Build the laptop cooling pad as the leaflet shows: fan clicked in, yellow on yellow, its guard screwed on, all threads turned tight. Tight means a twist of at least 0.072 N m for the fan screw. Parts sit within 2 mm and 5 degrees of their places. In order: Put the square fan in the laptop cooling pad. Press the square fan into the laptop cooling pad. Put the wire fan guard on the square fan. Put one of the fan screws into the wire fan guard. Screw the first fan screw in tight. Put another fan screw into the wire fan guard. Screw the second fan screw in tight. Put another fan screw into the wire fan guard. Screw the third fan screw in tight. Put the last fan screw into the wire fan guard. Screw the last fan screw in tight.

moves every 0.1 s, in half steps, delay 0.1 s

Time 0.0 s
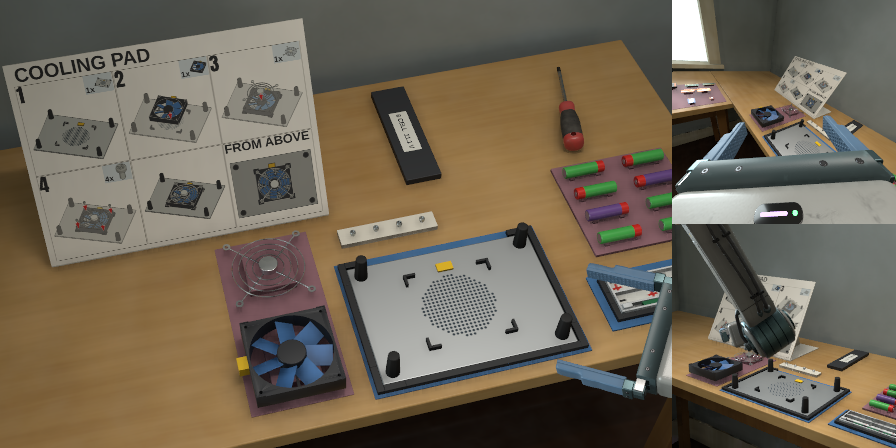C550 R568730410412519543537475589110e603648335

hold
B505500500
B518500500
B534500500
B547500499
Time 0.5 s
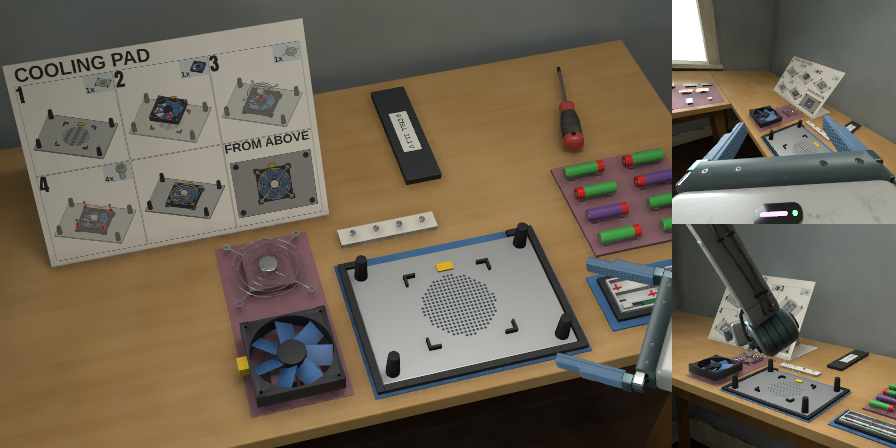C550 R568730414412519543538474589110e603648338

B552500499
B549500499
B538500500
B521500500
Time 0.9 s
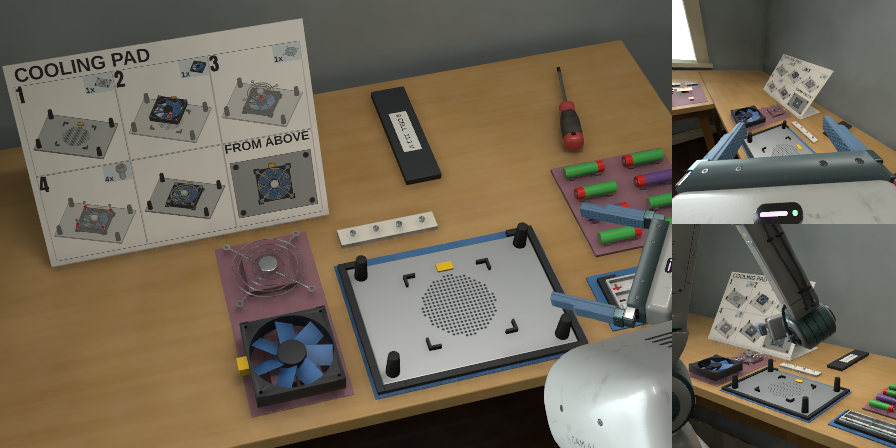C550 R570730435412519543538475589110e604648358

hold
hold
hold
hold
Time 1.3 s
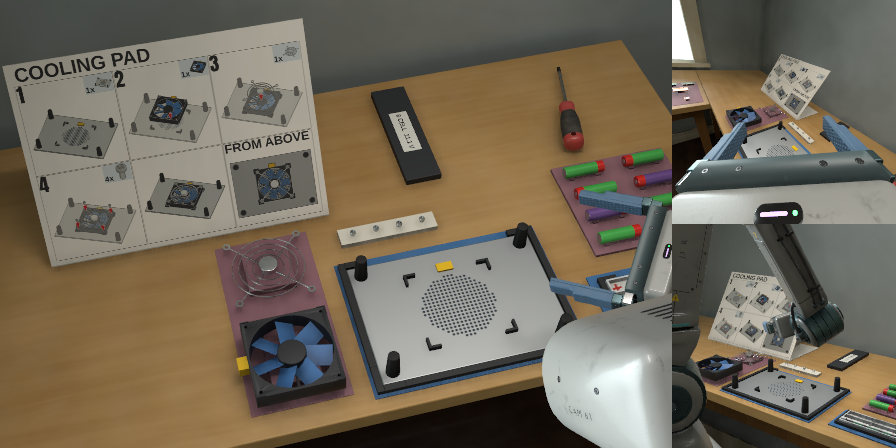C550 R570730438412519543538475589110e605648363

hold
hold
R497502500498498499500
R484512501492494497500
R464528500483484492500
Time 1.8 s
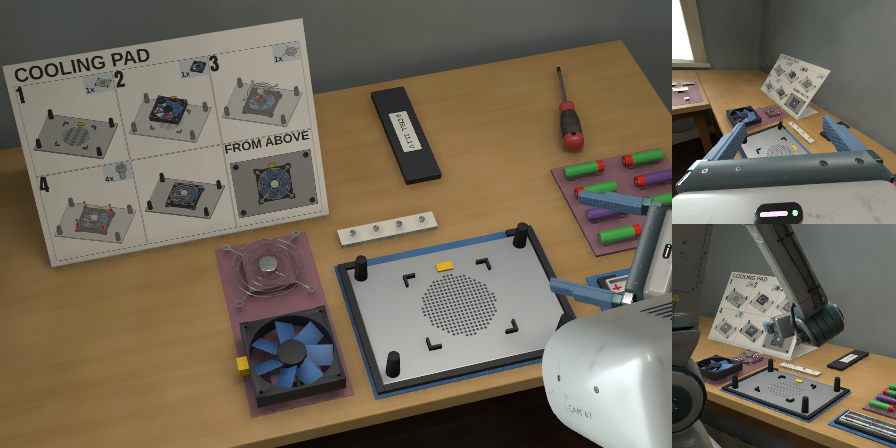C550 R570730438411519542537475589110e605648363

R443546499475474486500
R424562497467466477500
R408576495463460469500
R394584494464458462500
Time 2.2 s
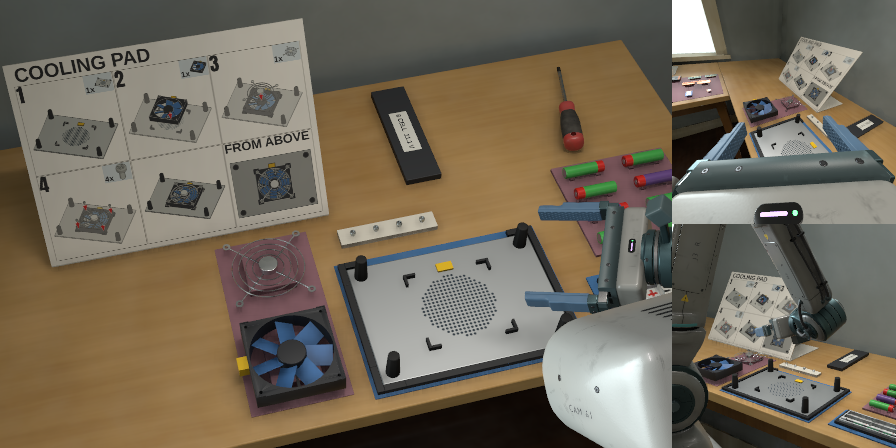C550 R559739438408533523520488597110e605650371

R384590493469460456500
R374588496478464453500
R362582499490468454500e440538577
R349572502502474458500e431542570
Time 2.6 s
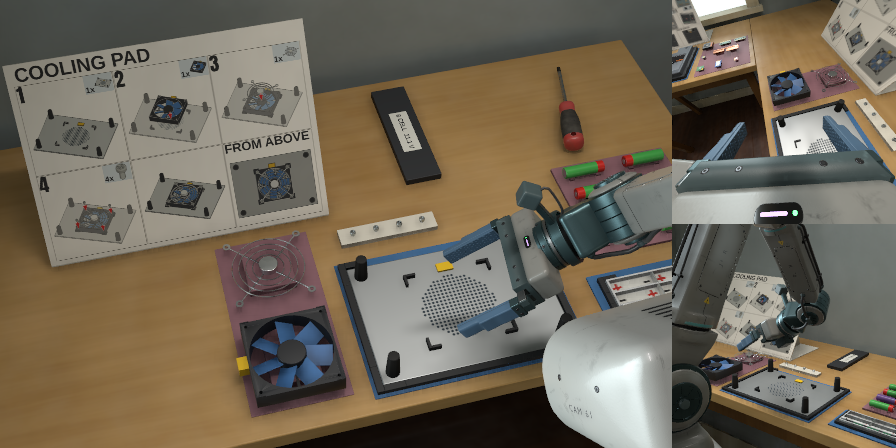C550 R535757436422561487490509599110e598656388

R339558499510482467500e425542558
R335544494514488478500e420542547
R341530486517492488500e425542535
R357518483516494495500e433536524
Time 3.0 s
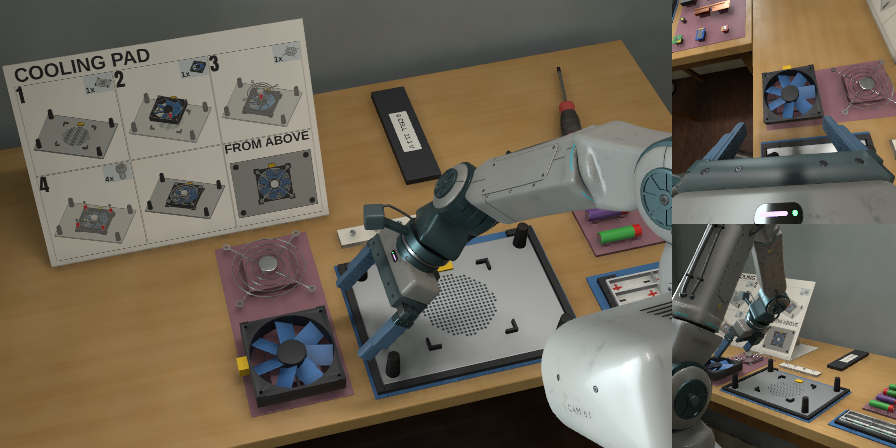C550 R502770435441578479477509597110e582665401

R382508479513498500500e446530514
R415502482508500503500e461520508
R453500489e479512504
R484498495e493504502
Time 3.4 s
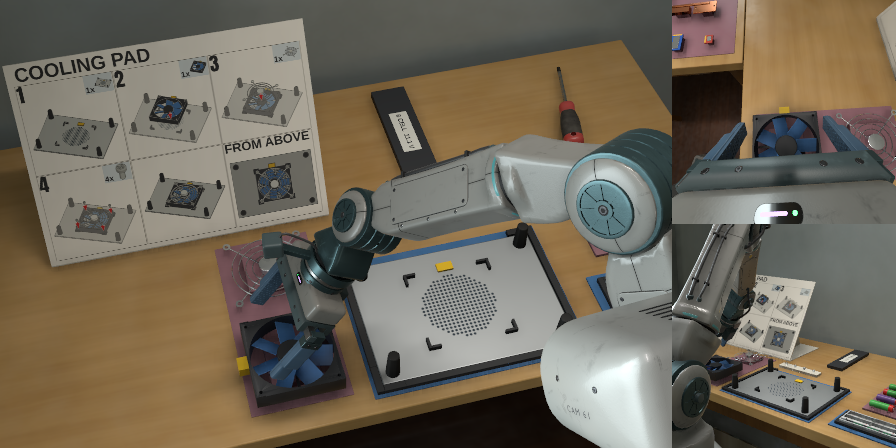C550 R477773431443581484474501597110e570671405

R498500499502500501500
hold
R502500501
hold
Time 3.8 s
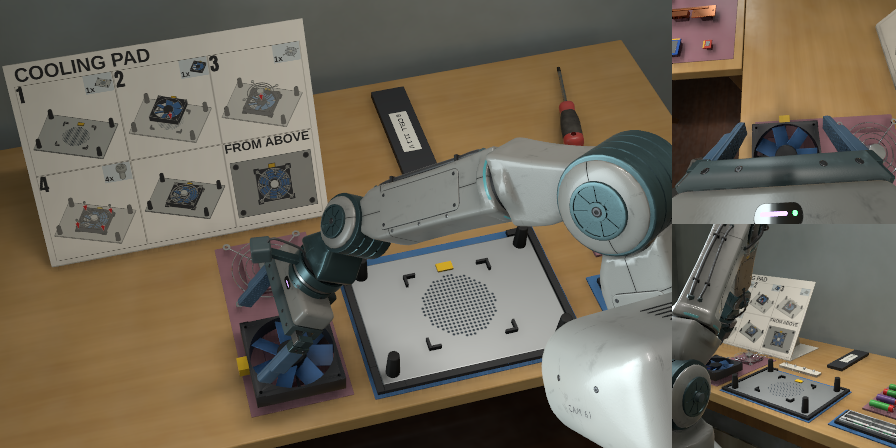C550 R475773431443580485474500597110e569672405

hold
R502498501
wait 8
R501500498
hold
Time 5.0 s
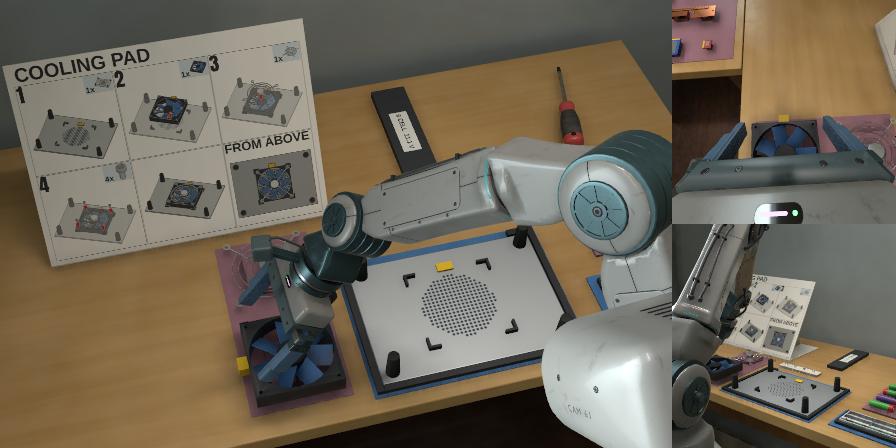C550 R475772431443580485474500597110e569672405

hold
hold
R485510496500502500460
R472522491500502500460
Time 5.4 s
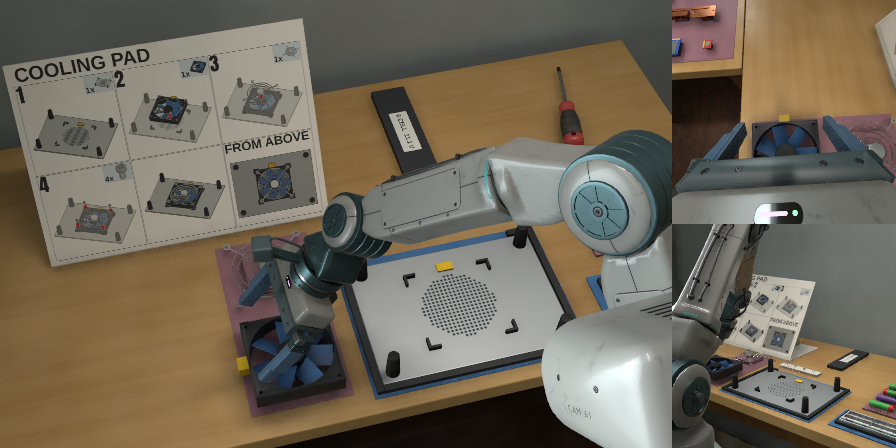C550 R475773431443580485474500597109e569672405

R461534488500502500460
R463538489500502500472
R471540492
R481540495
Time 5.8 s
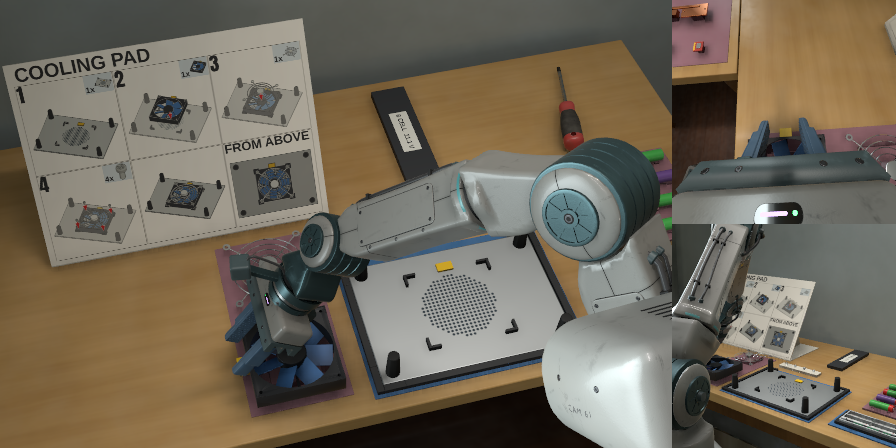C550 R467779428442580485476500597042e563676407

R492534497
R498526499
R500518500
R502510501
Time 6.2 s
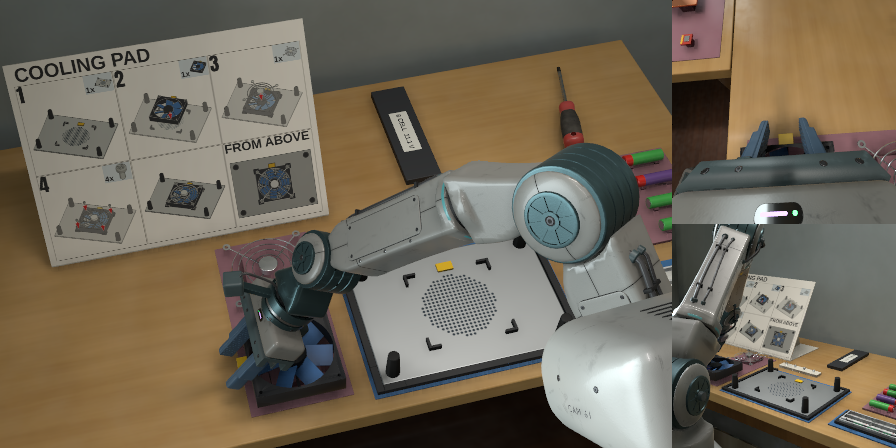C550 R466786428442580485476500597042e560681410

hold
hold
hold
R500500500500502500460
R500500500500502500460
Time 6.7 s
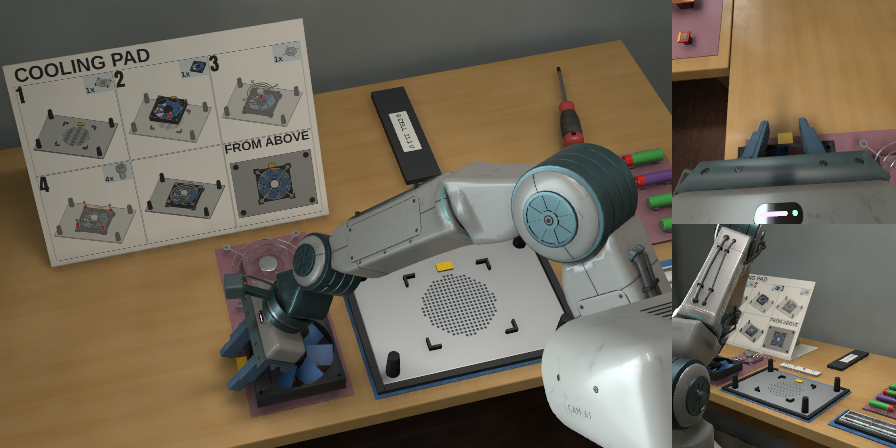C550 R466787428442580486476500597042e560682410

R500498500500500500470
hold
R500496500
R501480498
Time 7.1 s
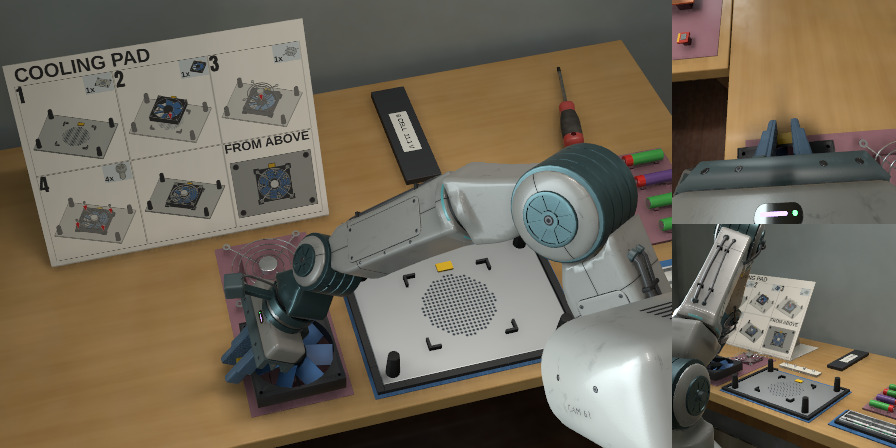C550 R466787428442580486476500597019e560682410

R503460500
R515442509501506498500
R531438519501516498500
R542454530500526500500
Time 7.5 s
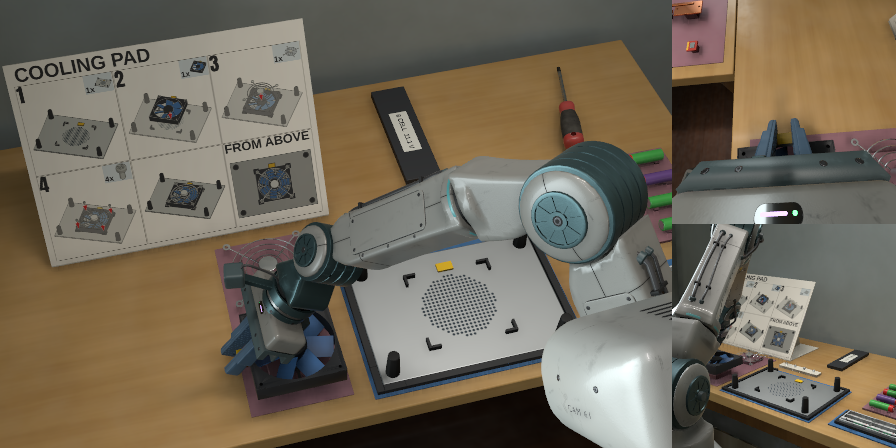C550 R467780429442580487478500597019e562677407

R546478536500534500500
R547496541500536500500
R548500540500538500500
R551500539501538498500
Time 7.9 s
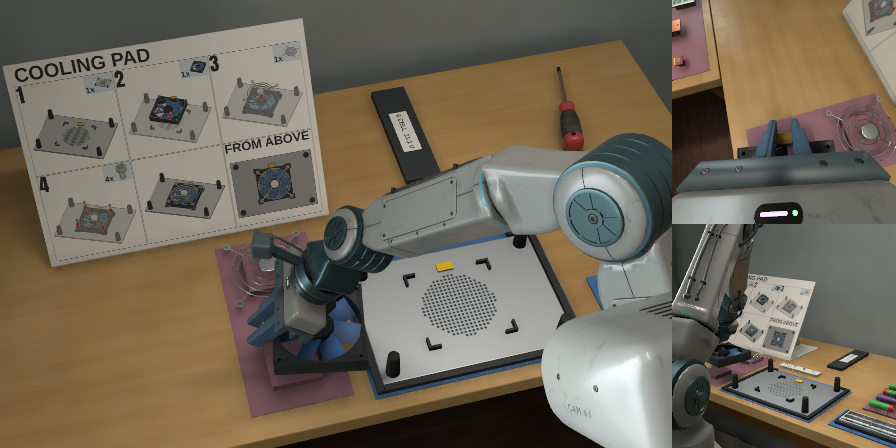C550 R475774436440580500500500600019e568670402

R553500539501538498500
R553498539501536498500
R556500538500536500500
R557498537500538500500
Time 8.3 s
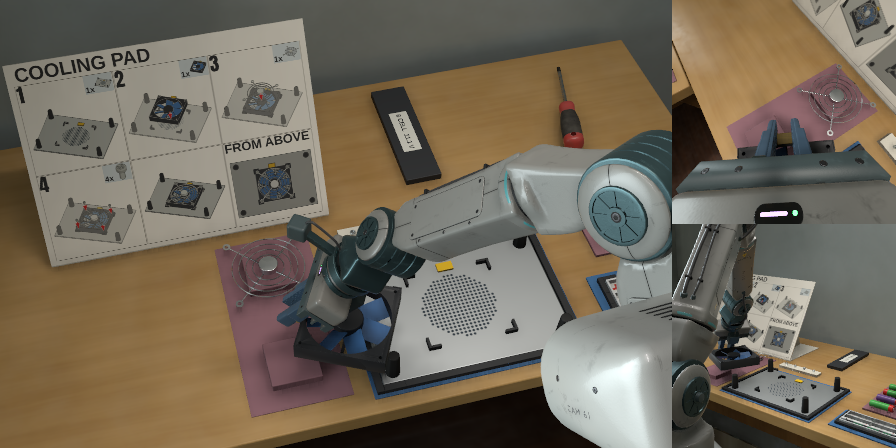C550 R486774444443580516526500596019e573666399

R560500537498538499500
R561498535500538497500
R563500533501538498500
R566500533500538500500
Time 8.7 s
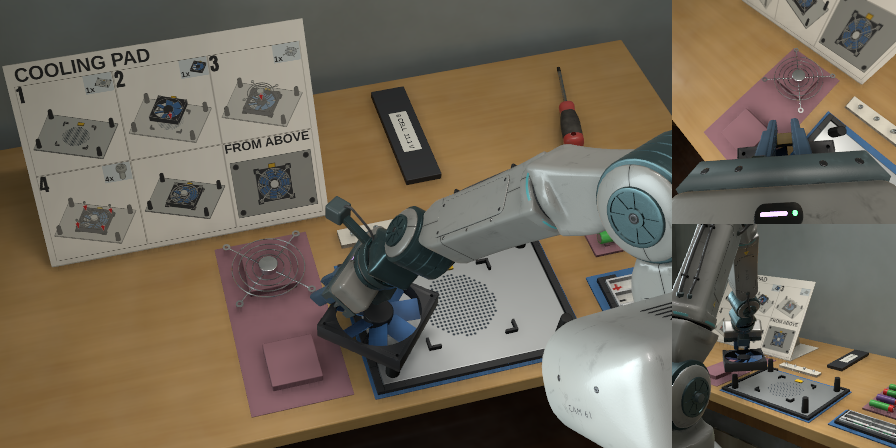C550 R498774452449581530551500586019e575663396

R567500534500538500500
R567500531500536500500
R569500528501536498500
R572500528500538497500
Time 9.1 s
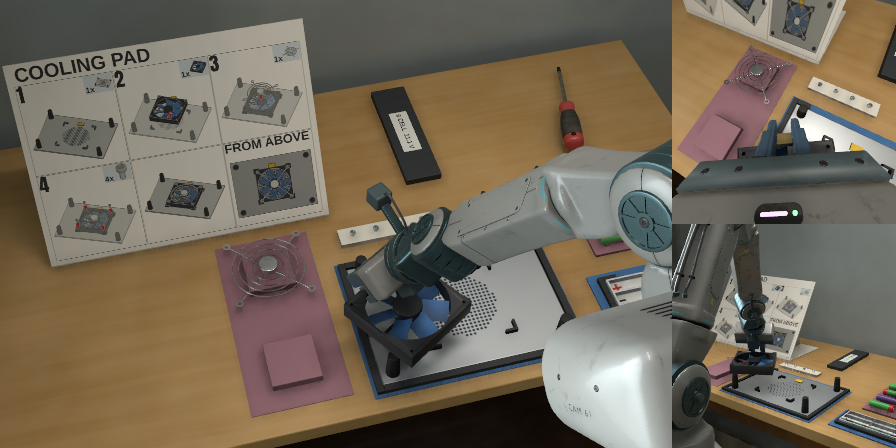C550 R511774459459580543572500569019e578661393

R570500527498538499500
R570500524500538500500e487494480
R576506523500538500500e490498487
R572516521501538498500e493502499
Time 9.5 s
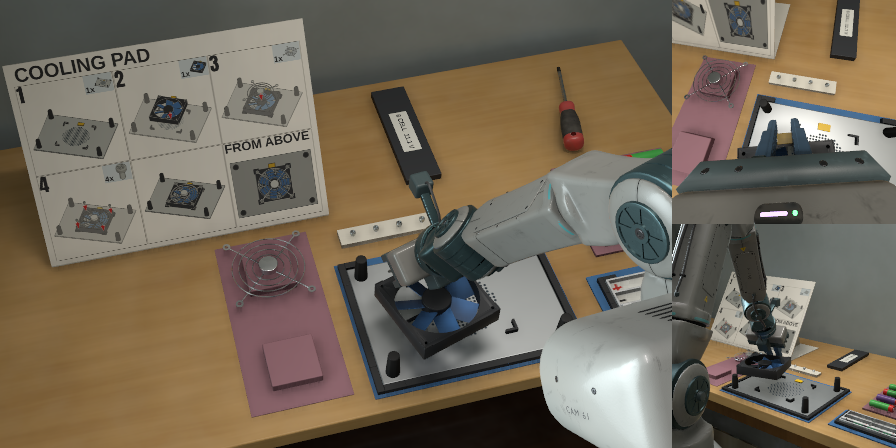C550 R526774465472580552588500547019e576659389

R571526519501536498500e499508514
R557536514498524499500
R535538507498510499500
R516526502500504500500
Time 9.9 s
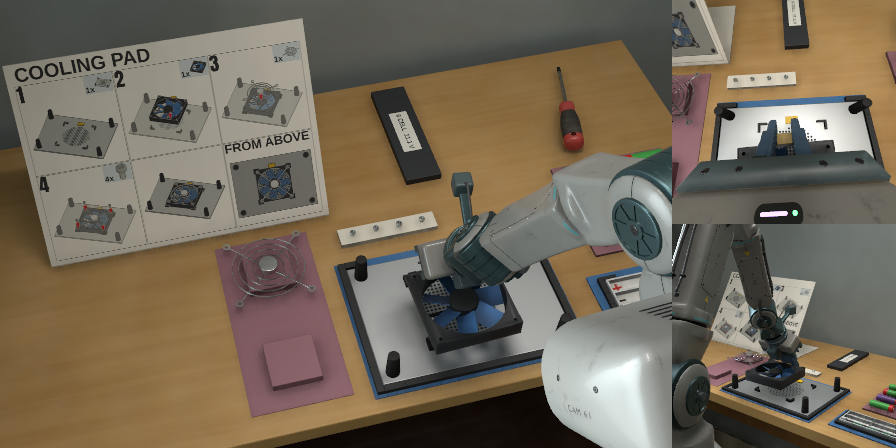C550 R540779469485580557597500525019e576661391

hold
hold
hold
R500500500
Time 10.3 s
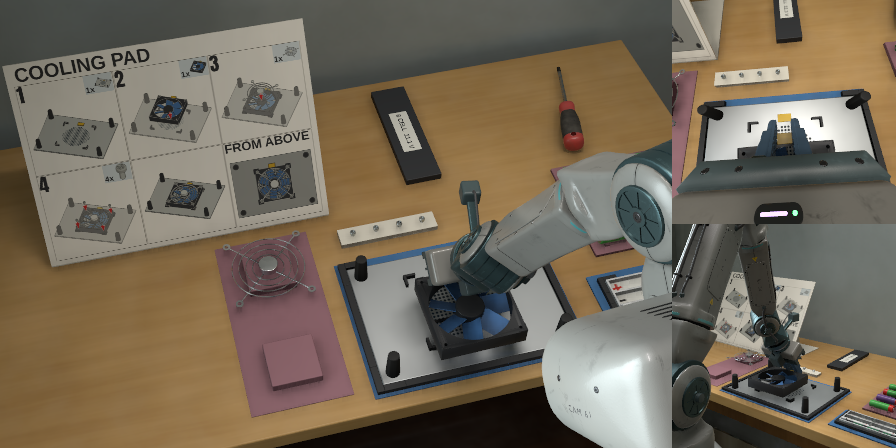C550 R541782469486580558597500524019e578662395

hold
hold
R497502518
R494506534
R492510539497502500500
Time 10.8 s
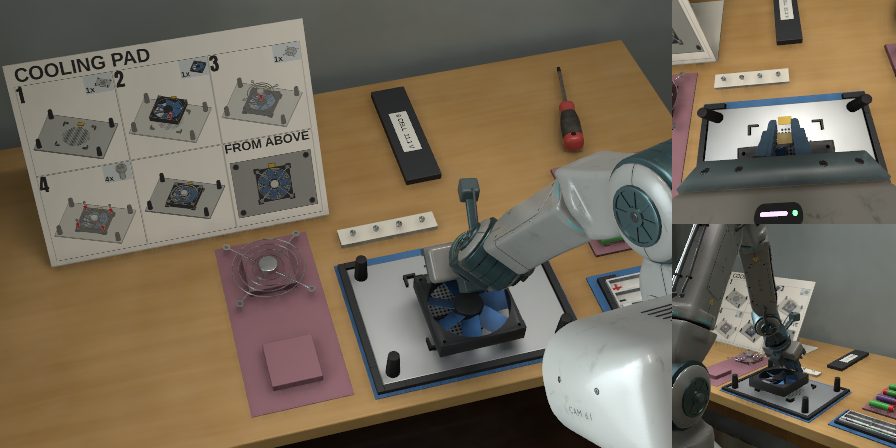C550 R541782472486580558597500523019e577663395

R494512534
R495512519
R500516510
R500512503
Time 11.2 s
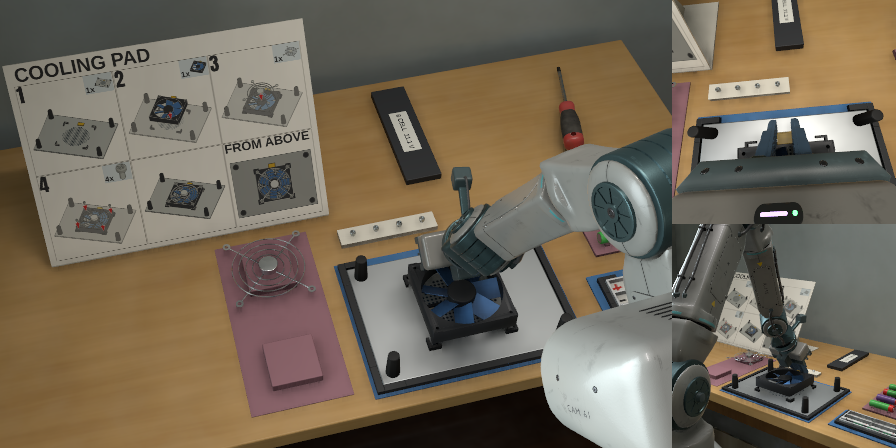C550 R540785477486581557597500523019e574666399

R500510500
R500506497
R501506498
R501508498
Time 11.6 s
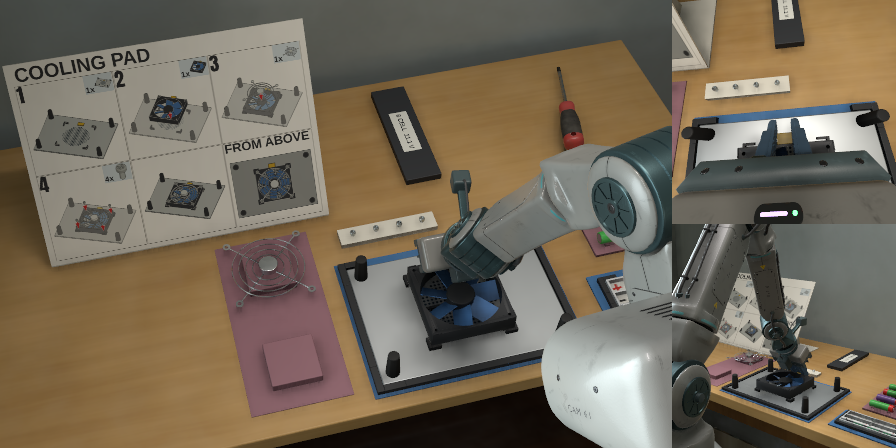C550 R540787478486581557597500523019e575667402

R500508500
hold
hold
R501500498
